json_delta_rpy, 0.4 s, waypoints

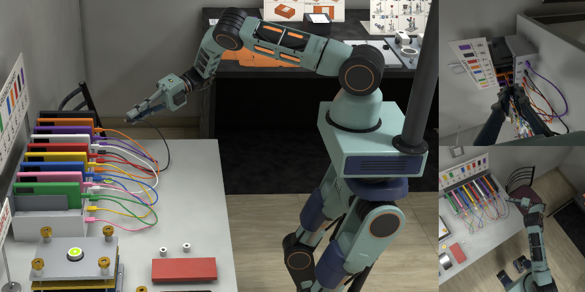R 633 -227 132, 76 61 -22, -12 -20 -97, 12. Base. Camera 516 1396 1041, -8 -84 -53, -100 7 4

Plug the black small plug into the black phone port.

{"arm": {"position": {"x": 42.1, "y": 2.3, "z": -7.3}, "rotation": {"roll": 11.0, "pitch": -7.0, "yaw": 5.2}, "grip": 0.00}, "base": {"forward": 0.0, "left": 0.1, "turn_left": 0.0}}
